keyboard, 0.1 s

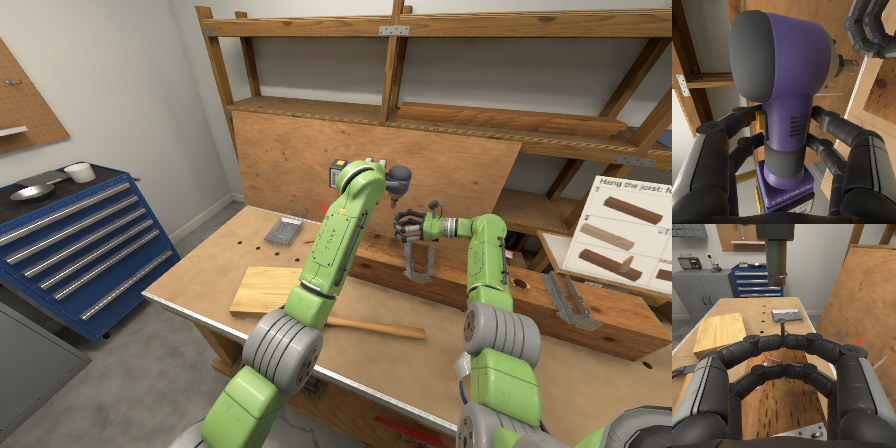R 193 471 584, -86 27 42, 43 -4 90, 0, tips 18 -7 130, 18 7 131, -18 5 131, -18 -6 130. L 115 316 604, 27 39 88, -12 92 -38, 46, tips 18 36 146, 18 -26 146, -18 -26 145, -18 30 146. Base. Camera 704, 0 63 78, 100 0 0

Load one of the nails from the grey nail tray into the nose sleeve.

R> d1 s1 L> d1 s1 x15 B -5 -14 -0.2
